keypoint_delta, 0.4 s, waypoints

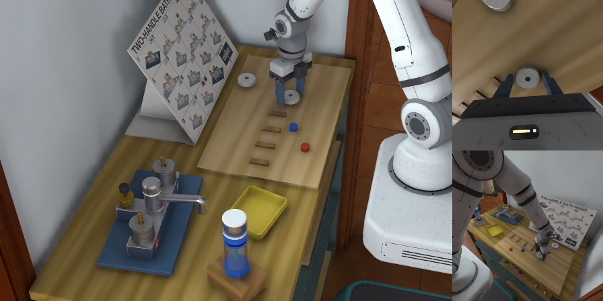R 129 1201 1612, 0 100 0, 75 0 66, 62. Camera 1230, -2 65 76, 100 3 0

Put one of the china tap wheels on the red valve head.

R500504500519499517480499483
